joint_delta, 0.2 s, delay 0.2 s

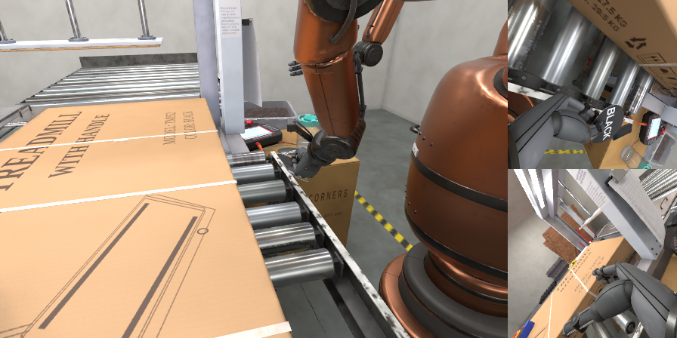R joints 24 54 1 110 -76 -62 105, 517 -101 1037, 9 100 2, 96 -8 -26, 81, tips 13 -10 103, 18 89 104, 3 90 105, -11 90 102. L joints 36 73 13 118 149 37 -71, 448 87 839, 61 -79 -11, -13 -23 96, 0, tips 13 -34 104, 19 -43 105, 6 -42 105, -8 -36 47. Torso joints 226. Camera 171 733 1161, 47 -75 -46, -85 -53 -1

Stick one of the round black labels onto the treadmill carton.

R500500500500501500499500 L441313495491459302568500t501490496i499505498m499505498r500500500
